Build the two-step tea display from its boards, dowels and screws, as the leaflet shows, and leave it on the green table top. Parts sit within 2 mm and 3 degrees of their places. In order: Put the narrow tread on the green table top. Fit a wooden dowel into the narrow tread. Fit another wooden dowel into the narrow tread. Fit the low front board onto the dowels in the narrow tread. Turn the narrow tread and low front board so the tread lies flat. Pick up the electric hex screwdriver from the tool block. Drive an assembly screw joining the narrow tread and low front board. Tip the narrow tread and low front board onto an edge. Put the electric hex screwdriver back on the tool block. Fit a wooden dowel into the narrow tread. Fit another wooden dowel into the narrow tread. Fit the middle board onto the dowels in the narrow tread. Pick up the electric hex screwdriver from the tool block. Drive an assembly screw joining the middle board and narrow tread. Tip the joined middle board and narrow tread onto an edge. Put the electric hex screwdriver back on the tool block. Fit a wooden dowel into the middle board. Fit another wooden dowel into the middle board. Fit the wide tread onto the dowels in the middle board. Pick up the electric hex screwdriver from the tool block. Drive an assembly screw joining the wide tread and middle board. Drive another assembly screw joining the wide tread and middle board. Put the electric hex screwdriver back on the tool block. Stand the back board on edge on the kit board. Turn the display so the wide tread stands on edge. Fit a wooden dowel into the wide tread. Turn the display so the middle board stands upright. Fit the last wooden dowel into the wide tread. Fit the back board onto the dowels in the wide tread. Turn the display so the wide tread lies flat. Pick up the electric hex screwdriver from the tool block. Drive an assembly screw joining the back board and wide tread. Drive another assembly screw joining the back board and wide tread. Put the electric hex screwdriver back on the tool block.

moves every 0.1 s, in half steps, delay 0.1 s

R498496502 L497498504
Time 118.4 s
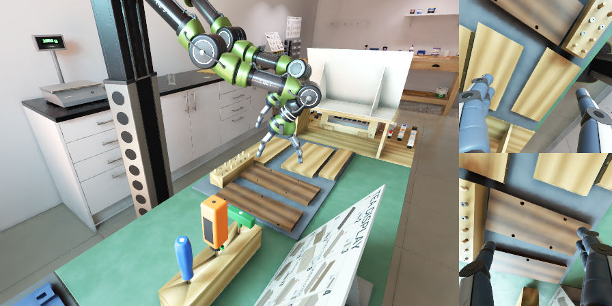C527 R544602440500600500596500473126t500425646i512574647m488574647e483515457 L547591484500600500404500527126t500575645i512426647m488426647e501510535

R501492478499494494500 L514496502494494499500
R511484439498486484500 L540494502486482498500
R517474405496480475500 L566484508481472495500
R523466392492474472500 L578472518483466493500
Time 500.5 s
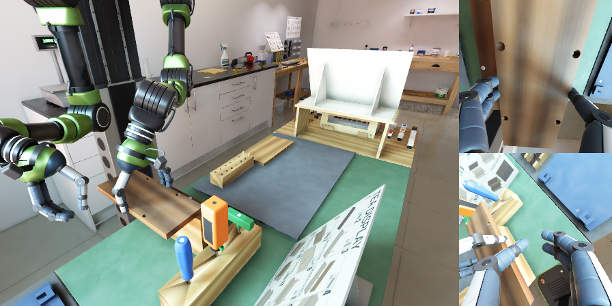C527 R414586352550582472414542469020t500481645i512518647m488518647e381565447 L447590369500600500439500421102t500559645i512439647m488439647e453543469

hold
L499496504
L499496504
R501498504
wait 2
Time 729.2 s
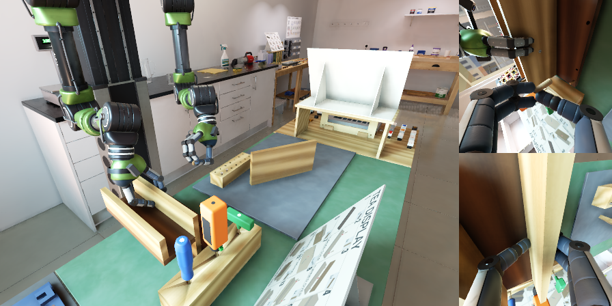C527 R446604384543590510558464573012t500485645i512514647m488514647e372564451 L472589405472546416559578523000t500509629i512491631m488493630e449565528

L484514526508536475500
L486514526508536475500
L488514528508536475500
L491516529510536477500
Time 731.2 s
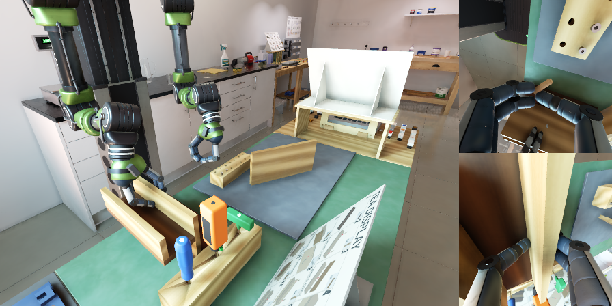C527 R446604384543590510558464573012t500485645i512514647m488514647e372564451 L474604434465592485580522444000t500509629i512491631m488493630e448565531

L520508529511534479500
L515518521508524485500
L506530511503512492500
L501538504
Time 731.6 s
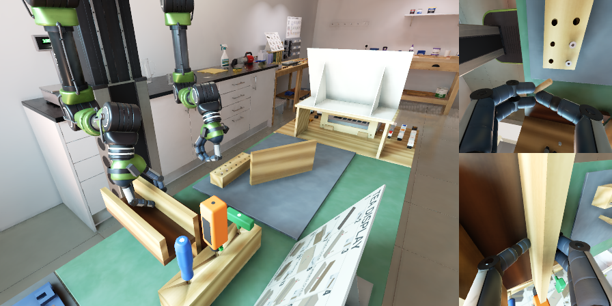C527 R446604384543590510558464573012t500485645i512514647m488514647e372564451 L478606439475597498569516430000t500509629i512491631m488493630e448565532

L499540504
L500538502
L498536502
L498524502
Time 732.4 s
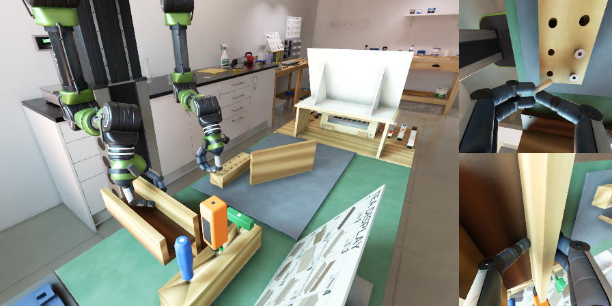C527 R446604384543590510558464573012t500485645i512514647m488514647e372564451 L478617440476597499568516429000t500509629i512491631m488493630e447565533

L500506502
L500514502
L500518502
L500516502
L498512502
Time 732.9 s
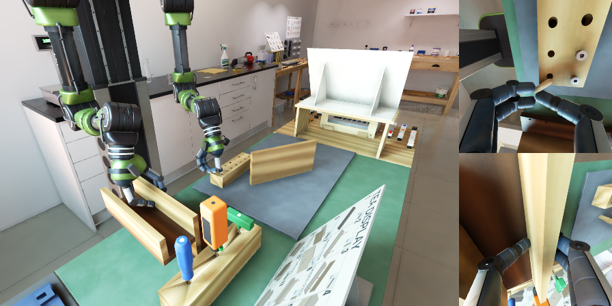C527 R446604384543590510558464573012t500485645i512514647m488514647e372564451 L478619440476597499568516429000t500509629i512491631m488493630e447565533

L498508502
L498504502
L500502502
hold
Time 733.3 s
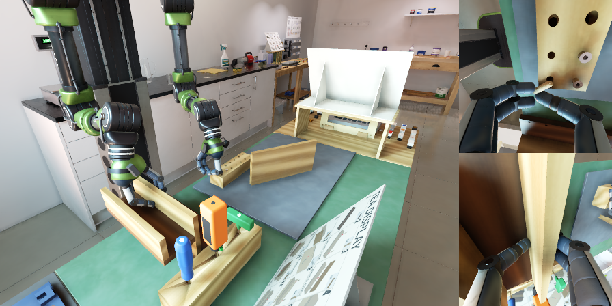C527 R446604384543590509558464573012t500485645i512514647m488514647e372564451 L478621440476597499568516429000t500509629i512491630m488493630e447565533

Lt500499500
Rt500504499m500496499 Lt500499500i500501500
Lt500501500i500499500m500499500
Lt500503500i500498500m500497500
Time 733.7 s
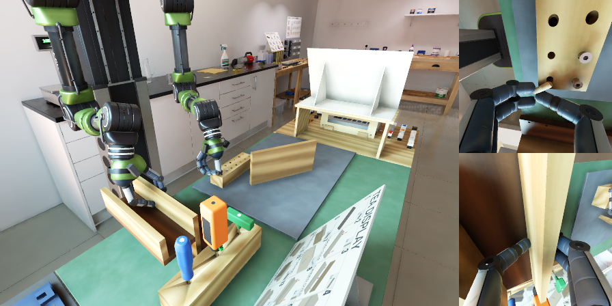C527 R446604384543590510558464573012t500485645i512514647m488514647e372564451 L478621440476597499568516429000t500509629i512491631m488493630e447565533

Lt500504500i500497500m500496500
Li500497500m500496500
Lt500502500i500498500m500497500
Lt500502500m500497500
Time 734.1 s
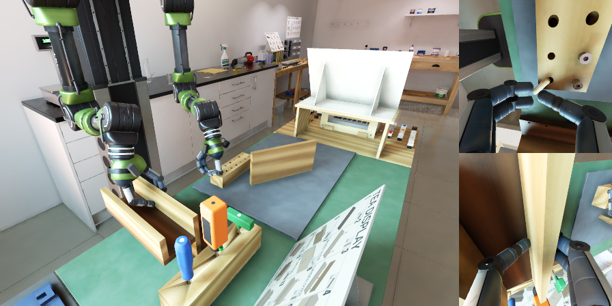C527 R446604384543590510558464573012t500485645i512514647m488515647e372564451 L478621440476597499568516429006t500512629i512488631m488490630e447565533

Lm500498501
hold
hold
hold
Lt500500501
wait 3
L500490502
L500482502
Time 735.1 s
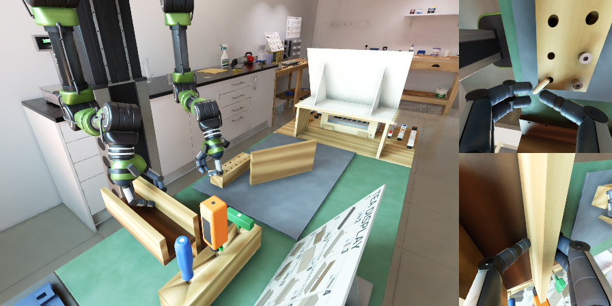C527 R446604384543590510558464573012t500485645i512514647m488515647e372564451 L478621440476597499568516429010t500514630i512487631m488487631e447565533

L498476502
L498474502
L491464503
L486452502
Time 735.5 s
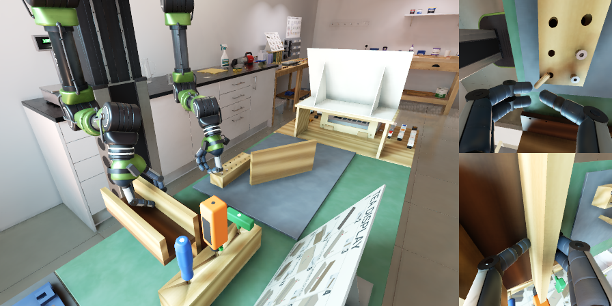C527 R446604384543590510558464573012t500485645i512514647m488515647e372564451 L478617440476597499568516429010t500514630i512487631m488487631e447565533

L477442503
L475440504
L479458503
hold
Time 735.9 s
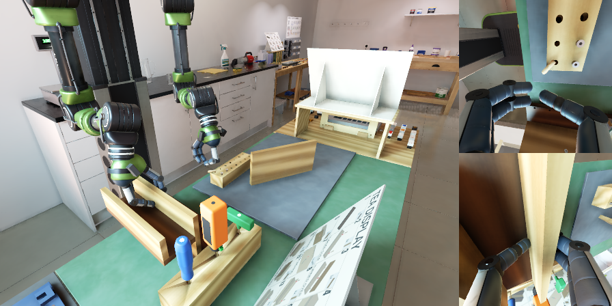C527 R446604384543590510558464573012t500485645i512514647m488515647e372564451 L475608440476597498568515429010t500514630i512487631m488487631e447565534

hold
L500498502
hold
Lt500501500m500499500
Lt500512507i500489507m500489507
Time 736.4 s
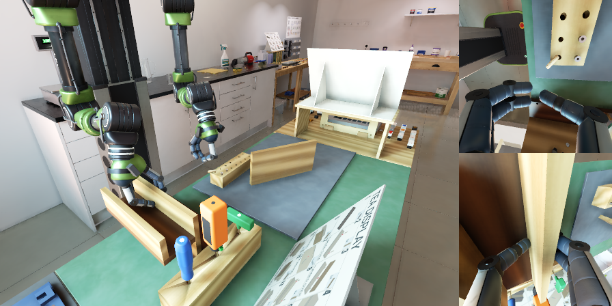C527 R446604384543590510558464573012t500485645i512514647m488515647e372564451 L473605440476597499568516429010t500514630i512487631m488487631e447565534

Lt500540515i500460515m500460515
Lt500570506i500429506m500429506
Lt500574489i500426490m500426490
Li500451484m500451484
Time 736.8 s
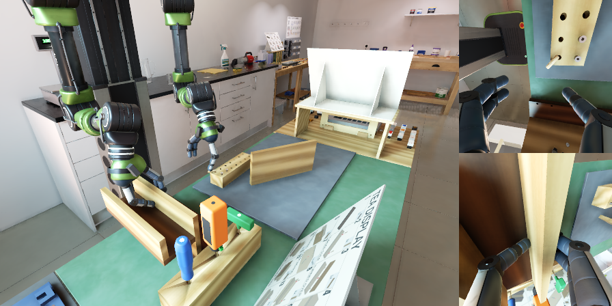C527 R446604384543590510558464573012t500485645i512514647m488515647e372564451 L473605440476597499568516429115t500567644i512435645m488435645e447565534

Lt500523486i500475486m500476486
hold
Li500496497m500496497
L500498502500500498500t500496503i500505503m500505503
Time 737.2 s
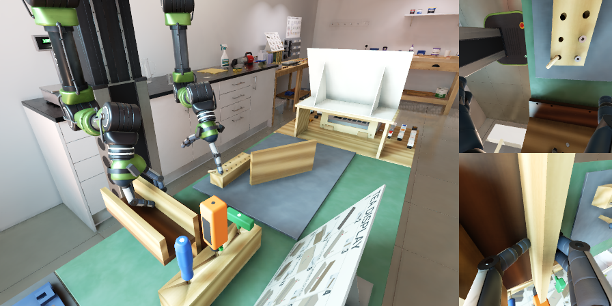C527 R446604384543590510558464573012t500485645i512514647m488515647e372564451 L473605440476597499568516429126t500602627i512398629m488400630e447565534

L499498504501500492500t500487509i500513508m500513508
L499498506502502484500t500487509i500513508m500513508
L499500506503502480500t500489508i500512508m500511508
L499500508505500479500t500489507i500511507m500512508
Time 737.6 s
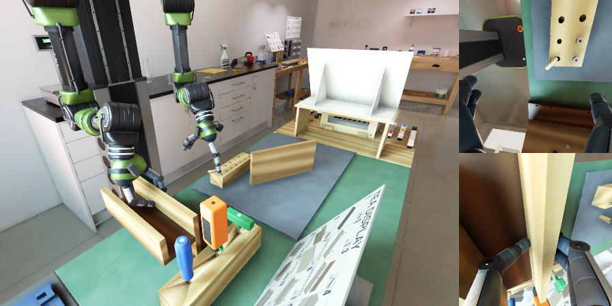C527 R446604384543590510558464573012t500485645i512514647m488515647e372564451 L474605440482598500569512428126t500590636i512410636m488412637e447565534

L499500508505500479500t500488508i500512508m500512508
L499500508506500477500t500488507i500512507m500514506
L501500508506500477500t500488504i500511505m500513503
L501500508505500479500t500487502i500512502m500512501
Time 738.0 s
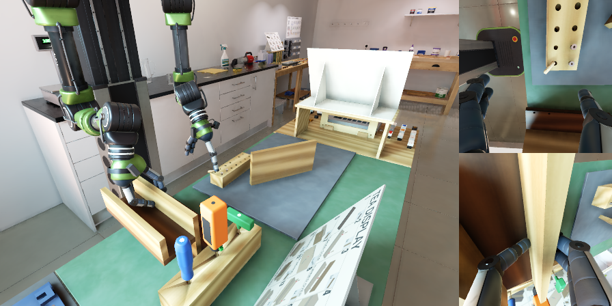C527 R446604384543590510558464573012t500485645i512514647m488515647e372564451 L474605442498600503570504429126t500575645i512425646m488429647e448565536

L501500508505502479500t500487500i500511501m500512500
L499500506503502478500t500488500i500512500m500512500
L499500506503502478500t500489500i500512500m500512500
L499500506503500478500t500488500i500511500m500512500
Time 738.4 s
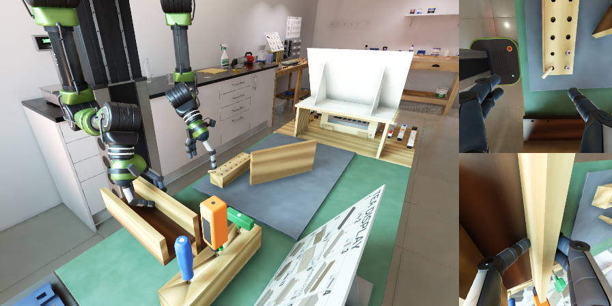C527 R446604384543590510558464573012t500485645i512514647m488515647e372564451 L475606443511599506569497428099t500559646i512441647m488444647e448565537

L501500508505500479500t500488500i500512500m500512500
L501500508505500479500t500489500i500512500m500512500
L501500508506500477500t500488500i500512500m500512500
L499502508506500477500t500488500i500512500m500512500
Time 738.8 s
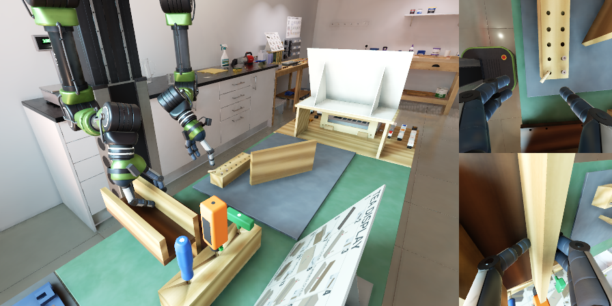C527 R446604384543590509558464573012t500485645i512514647m488515647e372564451 L475606444523597509568490428074t500547646i512453647m488457647e448565537

L499502506505500479500t500488500i500512500m500512500
L499500506505502479500t500488500i500512500m500512500
L497500504505502479500t500488500i500512500m500512500
L497500506503500478500t500488500i500512500m500512500
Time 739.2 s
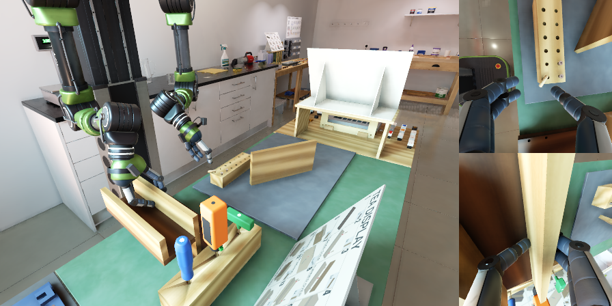C527 R446604384543590509558464573012t500485645i512514647m488515647e372564451 L475606445536592512566483427045t500532646i512467647m488471647e449565537

L497500504503500478500t500487500i500512500m500512500
L497500504503500478500t500492500i500512500m500505500
L498500502505502479500t500494500i500506500m500506500
L496500501505500479500i500506500
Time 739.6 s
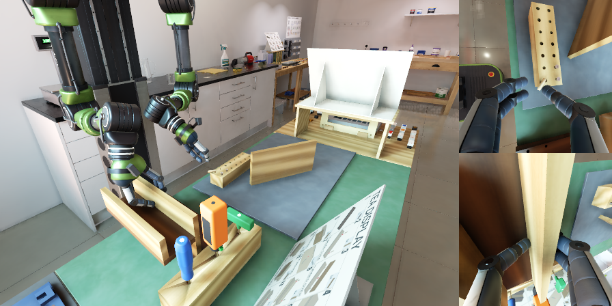C527 R446604384543590509558464573012t500485645i512514647m488515647e372564451 L475606445550585514563475426019t500518646i512482647m488482647e449565536

L494502501505500479500t500496499i500502499m500503499
L494502501506500477500t500499500i500503500m500501500
L494500499506502477500
L494500497505500479500i500501500
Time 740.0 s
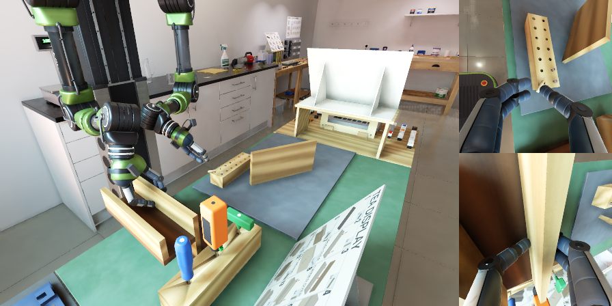C527 R446604384543590509558464573012t500485645i512514647m488515647e372564451 L475606445561578517559470425013t500516645i512485647m488485646e449565534

L492500497503500478500
L492500497503500478500
L491500495505502479500
L489500492505502479500
